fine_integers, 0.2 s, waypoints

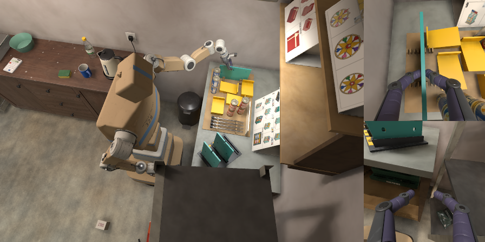R 333 -250 792, 85 11 -52, 17 -98 6, 40, tips 0 -29 146, 0 28 147. L 555 583 969, 50 -1 -87, -1 -100 1, 3, tips 0 8 146, 0 -11 146. Base. Camera 403 -566 2306, -9 43 -90, 98 19 -1
33336,-25032,79159,-26983,-2726,-15224,3961,0,-2865,14580,0,2756,14658,55464,58321,96881,30276,-63,8128,257,0,801,14586,0,-1116,14596,0,0,0

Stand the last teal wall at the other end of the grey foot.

33335,-25050,79156,-26963,-2720,-15250,3983,0,-2809,14585,0,2814,14606,54648,58228,97162,30275,-74,8131,0,0,-396,14019,0,666,13739,11,3,0
